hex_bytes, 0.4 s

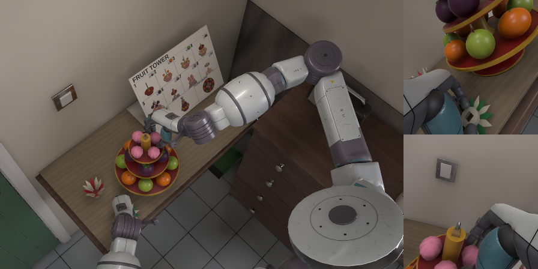R -52 1307 689, -29 95 -9, -57 -10 82, 42, tips 21 26 153, 30 89 155, 5 88 154. L -150 1562 479, 1 100 0, 39 0 -92, 18, tips 24 -32 133, 26 -84 135, 8 -56 79. Base. Camera 1577, 8 88 47, 100 -9 0

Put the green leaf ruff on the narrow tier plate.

83381B755800800800A257FE81B8008017E680080C7F6800801803757800800800F92800800800800800800800800800800800800
